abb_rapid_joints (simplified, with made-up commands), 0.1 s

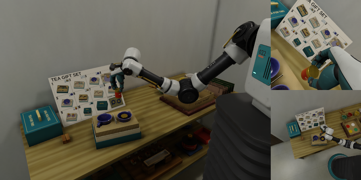R joints 31 16 91 -14 -95 42, 538 -414 242, 1 -3 -100, 62 -78 3, 30, tips 15 23 124, 24 68 125, 7 68 125, -10 42 56, -22 42 51. Torso joints 437. Base. Camera 502 514 673, -6 -90 -43, -100 8 -3
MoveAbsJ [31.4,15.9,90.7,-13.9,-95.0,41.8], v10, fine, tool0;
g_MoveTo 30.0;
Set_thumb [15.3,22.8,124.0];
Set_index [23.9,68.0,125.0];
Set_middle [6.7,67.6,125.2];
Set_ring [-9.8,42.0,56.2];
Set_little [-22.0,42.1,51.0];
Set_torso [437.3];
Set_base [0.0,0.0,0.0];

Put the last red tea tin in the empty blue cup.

MoveAbsJ [35.4,9.4,83.8,-17.6,-89.5,37.5], v400, fine, tool0;
g_MoveTo 15.3;
Set_thumb [16.0,32.1,122.3];
Set_index [23.3,63.4,124.0];
Set_middle [6.5,63.0,123.9];
Set_ring [-9.9,42.2,56.0];
Set_little [-21.3,41.3,51.7];
Set_base [0.1,-0.1,0.0];
